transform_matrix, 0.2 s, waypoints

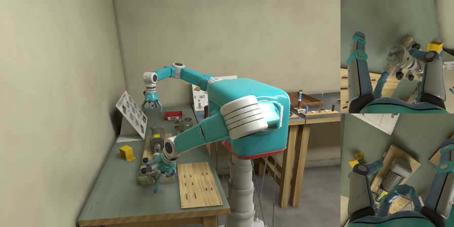R 446 -305 206, 6 3 -100, -92 38 -4, 79, tips 0 -46 123, 96 0 108, 0 46 124, 17 0 79. L 470 187 101, 33 -49 -81, 89 -12 43, 67, tips 0 42 123, 83 0 118, 0 -38 123, -84 0 118. Base. Camera 501 958 634, -12 -93 -33, -98 16 -8
right matrix: -0.379 -0.924 0.056 0.446 -0.924 0.381 0.033 -0.305 -0.052 -0.039 -0.998 0.206; gripper: 0.079; thumb: 0.000 -0.046 0.123; index: 0.096 0.000 0.108; middle: 0.000 0.046 0.124; ring: 0.017 0.000 0.079
left matrix: 0.311 0.892 0.327 0.470 0.863 -0.120 -0.491 0.187 -0.399 0.435 -0.807 0.101; gripper: 0.067; thumb: 0.000 0.042 0.123; index: 0.083 0.000 0.118; middle: 0.000 -0.038 0.123; ring: -0.084 0.000 0.118
base: 0.000 0.000 0.000

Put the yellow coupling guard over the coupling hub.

right matrix: -0.032 -0.996 0.086 0.469 -0.998 0.037 0.050 -0.290 -0.053 -0.085 -0.995 0.193; thumb: 0.000 -0.047 0.123; index: 0.097 0.000 0.107; middle: 0.000 0.047 0.124
left matrix: 0.261 0.929 0.263 0.451 0.908 -0.143 -0.394 0.226 -0.328 0.342 -0.881 0.133; gripper: 0.069; index: 0.092 0.000 0.112; middle: 0.000 -0.041 0.123; ring: -0.094 0.000 0.110
